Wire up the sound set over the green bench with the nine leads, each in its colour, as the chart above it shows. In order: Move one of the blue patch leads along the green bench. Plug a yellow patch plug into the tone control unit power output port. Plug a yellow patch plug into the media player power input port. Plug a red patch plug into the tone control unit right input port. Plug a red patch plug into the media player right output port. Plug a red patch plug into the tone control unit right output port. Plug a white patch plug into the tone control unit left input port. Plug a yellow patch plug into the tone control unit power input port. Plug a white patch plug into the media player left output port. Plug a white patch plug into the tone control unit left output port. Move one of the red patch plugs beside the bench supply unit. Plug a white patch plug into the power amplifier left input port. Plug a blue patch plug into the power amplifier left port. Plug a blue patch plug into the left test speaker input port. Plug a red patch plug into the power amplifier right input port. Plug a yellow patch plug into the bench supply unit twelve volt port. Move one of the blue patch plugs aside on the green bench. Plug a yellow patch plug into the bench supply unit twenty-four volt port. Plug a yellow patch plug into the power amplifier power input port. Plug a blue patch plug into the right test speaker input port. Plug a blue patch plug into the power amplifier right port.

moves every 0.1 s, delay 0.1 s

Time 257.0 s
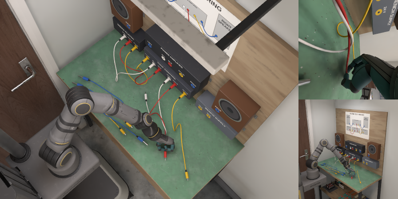C568 R517897352497588453600500494000t515530591i516545592m505537560e437798373

R500496501i504483487m500500497e497499500
R500491502e496495497
R501484504m500500497e494491492
R501479505e493488488
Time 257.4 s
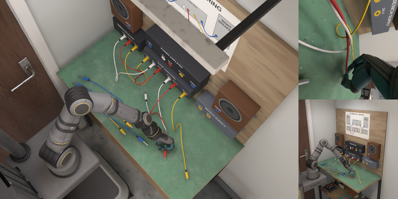C568 R517895352497588453600500494000t515529591i516545592m505537557e436798372

R501477506e492488486
R501477506t503520488m500500498e492489487
R501484504
hold
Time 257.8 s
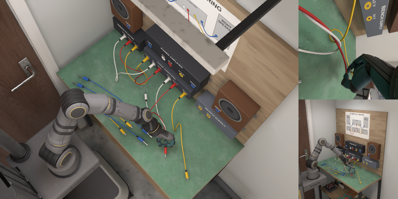C568 R517887354497588453600500494000t515530591i516545592m505537555e433794368

R500498501i504482486m500501498
hold
hold
R501494509499498499500
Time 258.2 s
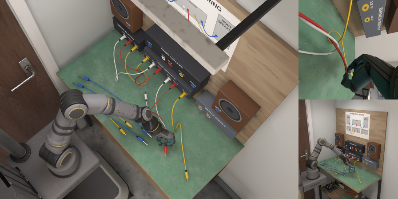C568 R517886354497588453600500494000t515530592i516545592m505538553e433793367

R501488519498494497500
R501481531497490495500
R501477538496487493500
R502474543495484491500
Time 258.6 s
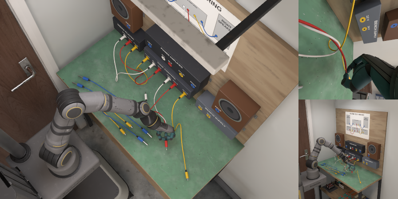C568 R517883360502587451600497499000t515530592i516545592m505538552e430792367

R502473545495482490500
R501476539496481490500
R500480531497480490500
R500484525497480490500e483495499
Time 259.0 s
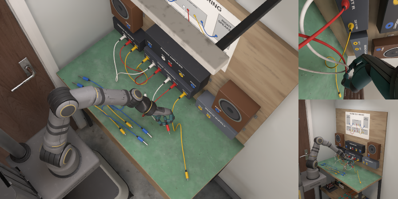C568 R518873375523583449597486520000t515530592i516545592m505538552e424790367

R500485523498479490500
R500486522499480489500
R499486522499479489500
R498486521500479489500
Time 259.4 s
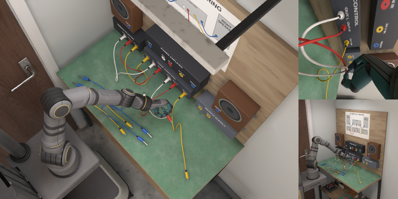C568 R519867385548576457585474546000t515530592i516545592m505538552e419788366

R497486520500479490500
R497486518501479492500
R496486518501478493500
R495485516502478495500
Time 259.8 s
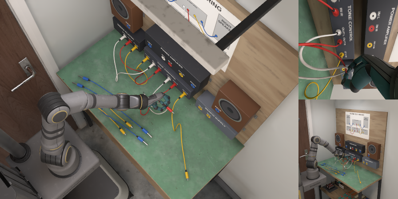C568 R518863392564571469569466564000t515530592i516545593m505538552e418786361

R494485515502477496500
R494485513502477496500
R494486512502477496500
R493486512502477496500
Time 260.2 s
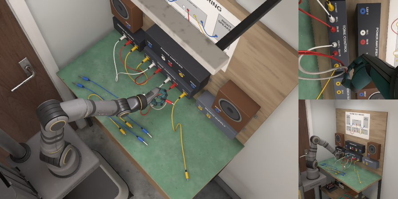C568 R516857398574566492544460580000t515530592i516545593m505538552e418783353

R492486512502477497500
R492486512502476497500
R493486512502476498500
R493487511501476500500
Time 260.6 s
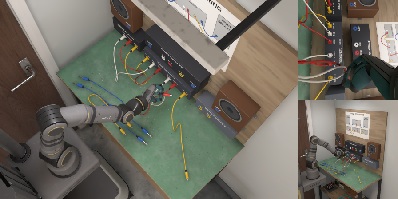C568 R513851403576563515519456588000t514530592i516545592m505538552e418783348

R494488511499477502500
R495489510497477503500
R496489510496477503500
R496489509495477502500
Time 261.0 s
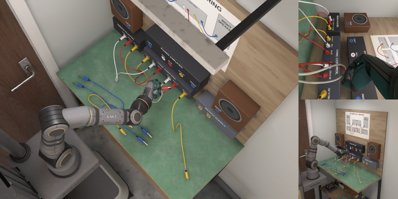C568 R511847407570564533497457590000t514530591i516545592m505538552e420783348

R495489509495477502500
R495488509495477502500
R496489510495478502500
R496489510495478502500
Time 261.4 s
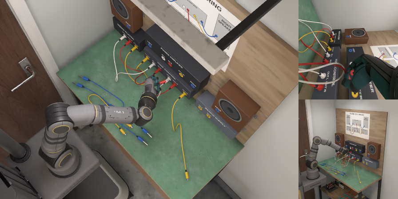C568 R509843411555568548470463588000t514530591i516544592m505538552e424784351

R496489510496478501500
R497490509496479501500
R498491508496481500500
R501493509497485500500
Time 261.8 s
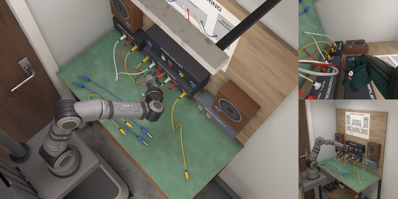C568 R507839415540572556448467579000t513530591i516544592m505538552e430787356

R504495510498489500500
R507497511
R509499511
R508500508
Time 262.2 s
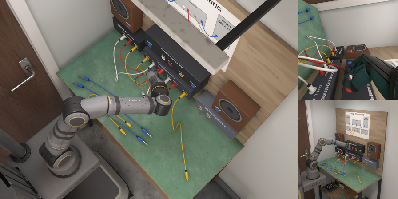C568 R508838419533574559439469573000t513530591i516544592m505538552e435791360

R506500505
hold
R502500501
hold
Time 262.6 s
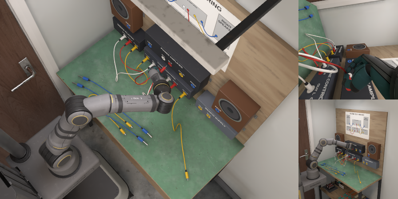C568 R509838420533574559439469573000t513530591i516544592m505538552e437793361

hold
hold
R500499500498500499500
R500499500496501497500
R500499501493502495500
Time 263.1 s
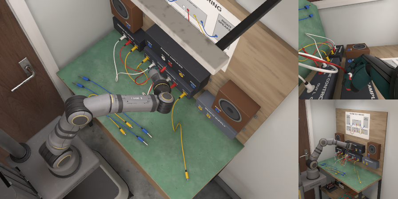C568 R510838421533574559439470573000t513530591i516544592m505538552e437793361

R500499501491503494500
R499500502488503493500
R499499501486504492500
R500499502484504492500
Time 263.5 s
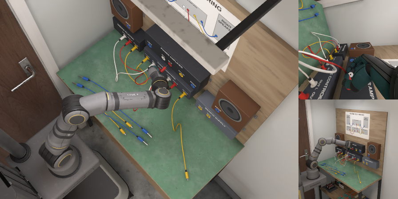C568 R510838421540577550439481577000t513530591i516544592m505538552e434791361

R500499502483504492500
R501499502482503492500
R501499502482503493500
R501499501483503495500
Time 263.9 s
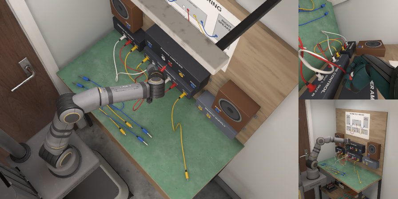C568 R510838421549580534442501581000t512530591i516544592m505538552e430790362

R501499502486502496500
R501500501489501497500
R500500501491501498500
R500499500494501499500t505518488i504484487
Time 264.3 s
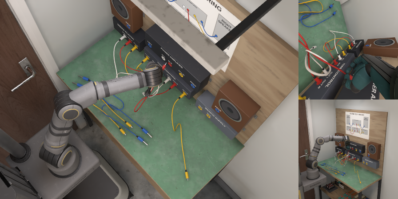C568 R510838421555582516445522581000t512531591i516544592m505538552e428790365

R500499500496501500500t504514492i502487491
R501500500498500500500t504510495i502491494
hold
hold
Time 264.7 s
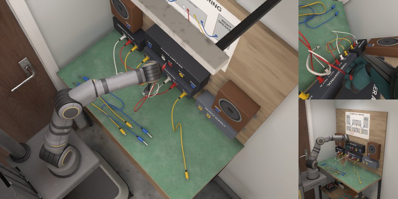C568 R510838421556582510446527580000t512530591i516544592m505538552e428791367

hold
hold
hold
hold
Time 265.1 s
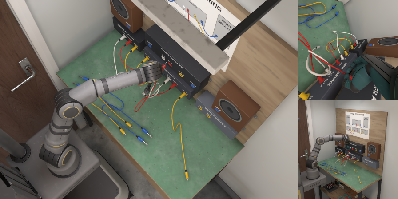C568 R511838421556582510446527579000t513530591i516544592m505538552e428791367

R498501495502502500500
R496503490504505499500
R493506483507509498500
R492508479509512497500
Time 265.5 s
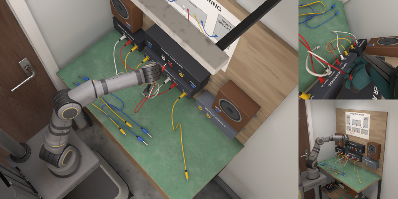C568 R510839420557582511448526581000t513530592i516544592m505538552e427790365

R490512474511515497500t502512493i502490493
R490514470511516496500t503513492i503488492
R491517468511518496500t503515491i503487491
R493519469510519495500t503517489i503486489
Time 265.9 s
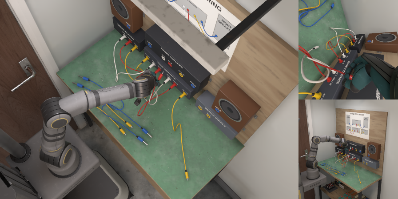C568 R507842413561578511461518590000t513530591i516544592m505538552e419784354

R496519474508520496500t504518488i504484488
R499517478505521497500t505520487i504483487
R502516481503522498500
R503516482502522498500
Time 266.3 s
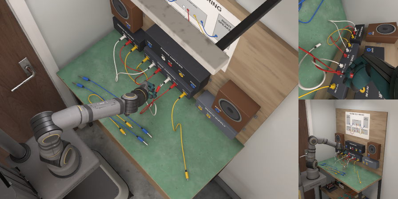C568 R505849401568574503487508599000t513534589i516541590m505538552e414781342

R504517483503522498500t504517489
R504513488502515499500
R502507494
R502502498500502500500
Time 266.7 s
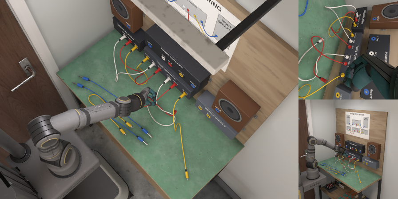C568 R506854395568572489512504599000t513535590i516541591m505538552e413781339

hold
Rt504512492i503490492m500501498
Rt503507496i502494496
Rt502502498i501499498
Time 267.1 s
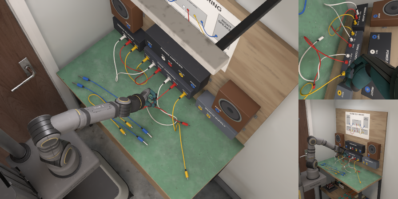C568 R507855394568572487514504599000t513535590i516541591m505538552e413781339

Rt502499499i501501499m500500501
R500501501501501501500i501502500
R497504504503502503500t501495500i500506501m500499504
R495507508506504505500t500491502i498512502m500498508
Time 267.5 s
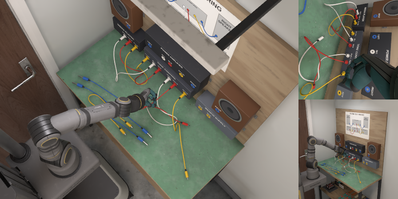C568 R507855394568573487514504599000t514533589i517542590m505538551e413781339

R492511512509506507500t500490501i498513501m500499506
R490513514511508509500m500500505
R489514516513510510500i499504500m500500505
R490513515515511512500t500499500
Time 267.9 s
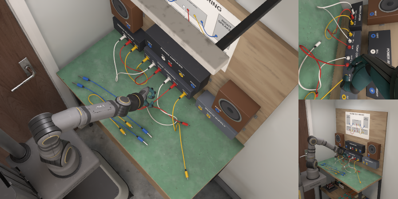C568 R504858398561579490521496598010t514524590i515555592m505537558e414781341

R492512513516511513500
R494510510516511513500t500501500
R495508509516511513500i500499500
R495508508515511514500
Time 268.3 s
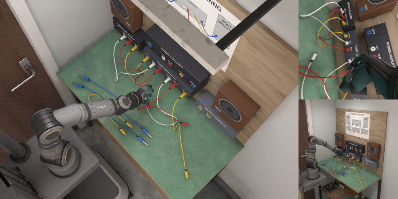C568 R500863403548588498535483592011t514523590i515556592m505537562e415782345

R494508508515511514500
R494508507515511514500
R493508506515511514500
R493508505514511514500
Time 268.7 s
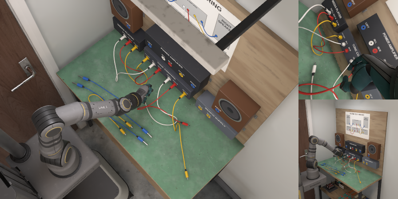C568 R497866406533594509551474582010t514523590i515555592m505537562e416782348

R493509504514511515500
R493508503514511515500
R492508503514511515500
R491508503514510515500
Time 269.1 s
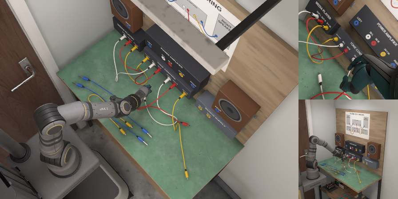C568 R494869408517596523566472569010t514523590i515555592m505537562e416783350

R490508502514510515500
R491508502513511515500
R490508501513511516500
R490509502513511516500
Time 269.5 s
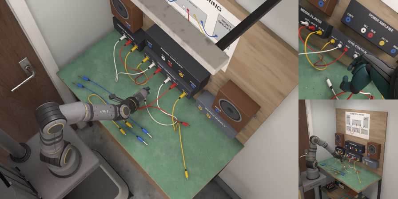C568 R490871409505593535578474557010t514523590i515555592m505537562e417783351

R488510502513511516500
R485512503512511516500
R481514504512510516500
R479517504512510516500e501503514
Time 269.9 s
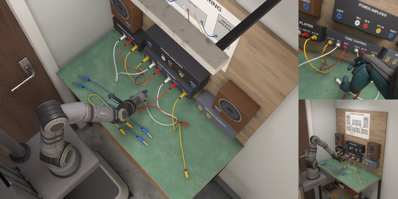C568 R485875411492585551590484540010t514523590i515555592m505537562e418783352

R479522505512510516500e503506520
R483529504510509514500e507511530
R489539503e514519543
R498543501e518526549
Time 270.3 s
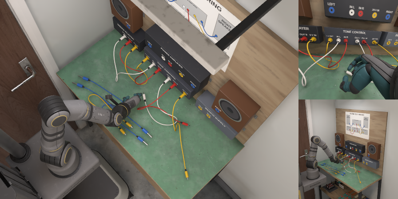C568 R477882413484575564596497527010t514523590i515555592m505537562e419785359

R509537500e520527543
R519525499
R527512498
R531505498
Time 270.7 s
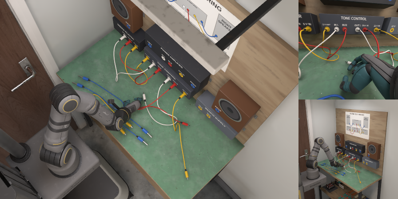C568 R478894413483573566597500526010t514523590i515555592m505537562e426794374

R533500498
R531500499
R525499499
R517499499
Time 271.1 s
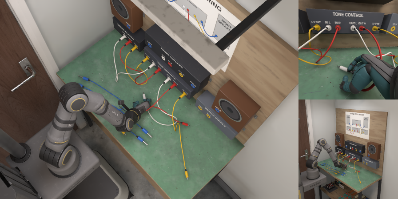C568 R490896413482573566597500526010t514523590i515555592m505537562e432798376

R510499499
R506500499
hold
hold
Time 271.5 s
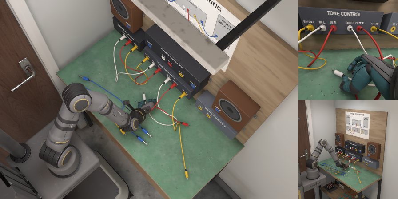C568 R495896413483573566597500526010t514523590i515555592m505537562e434800376

hold
R500504503
R499509505500501501500
R499512505
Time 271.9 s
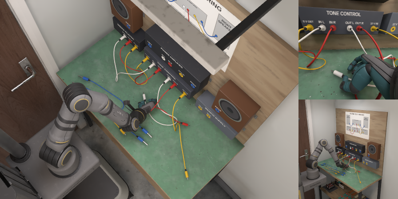C568 R495897413483573566597500526010t514523590i515555592m505537562e434800376

R499511503
R500507501
hold
Ri499500500
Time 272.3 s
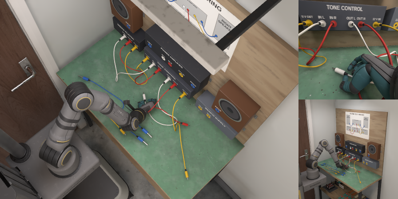C568 R494900414483573566597500525010t515524590i515555592m505537562e435802378

Rt500502500i500497500
Rt500504500i500495500
hold
Ri500496500
Rt499502501i500496501
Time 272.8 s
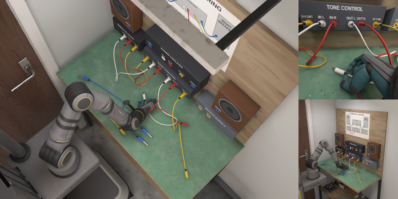C568 R495900414483573566597500525006t515526590i515552591m505537562e435802378

Ri500496501
Rt499502500i500496500
Rt499503500i500495500
Rt499499500i500495500
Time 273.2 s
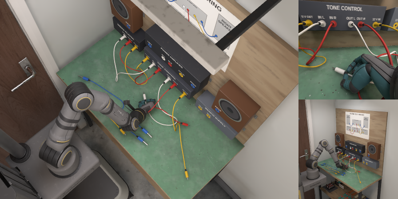C568 R495900414483573566597500525002t515528591i515548592m505537562e435802378

hold
Rt499500500i500499500
Rt500507497i501495497m500500499
Rt501514493i503489492m500500497
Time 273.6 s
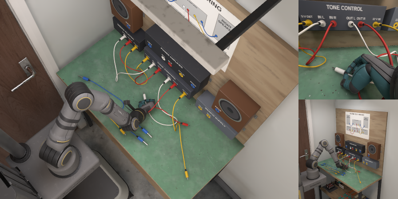C568 R495900414483573566597500525000t516528590i516544591m506537562e435802378

Rt502519490i504485489
R500501500m500500497
R500497499m500500497
R500493498t502518489i504484489e495495499
